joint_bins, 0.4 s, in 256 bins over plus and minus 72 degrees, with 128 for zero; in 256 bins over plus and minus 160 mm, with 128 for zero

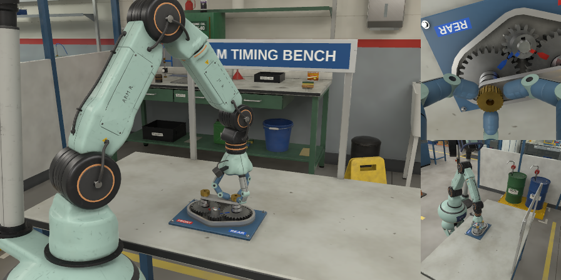R joints 15 20 117 4 36 -77, 399 -106 67, 0 1 -100, 51 86 1, 31, tips 0 -23 132, 20 12 132, -21 12 132. Torso joints 276. Base. Camera -507 -695 581, 77 57 -29, 59 -80 -2

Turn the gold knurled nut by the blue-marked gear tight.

128 128 128 127 128 139 42 128 125 128 127 127 128 128 129 128 128 128 128 128
